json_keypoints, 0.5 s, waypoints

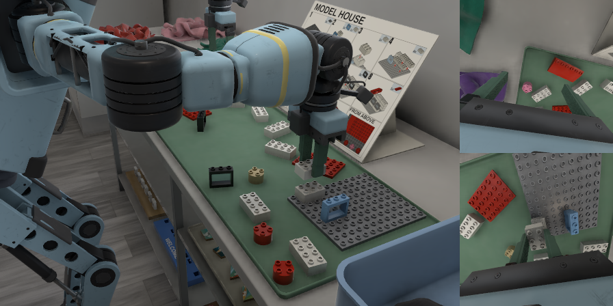R 456 -536 75, 0 0 -100, -1 -100 0, 30. L 560 83 112, 0 0 -100, 0 -100 0, 110. Base. Camera 21 -1085 490, 38 78 -50, 90 -44 0
{"right": {"points": [455.6, -536.8, 194.8, 456.4, -511.0, 74.9, 455.8, -561.4, 74.7]}, "left": {"points": [559.8, 83.2, 232.0, 560.0, 18.1, 112.0, 559.8, 148.1, 111.9]}, "base": [0.0, 0.0, 0.000]}

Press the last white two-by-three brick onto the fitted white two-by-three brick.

{"right": {"points": [453.8, -545.0, 182.1, 453.8, -535.4, 62.1, 454.1, -555.4, 62.1]}, "left": {"points": [560.1, 83.6, 231.8, 560.3, 18.5, 111.9, 560.1, 148.5, 111.7]}, "base": [0.0, 0.1, 0.000]}
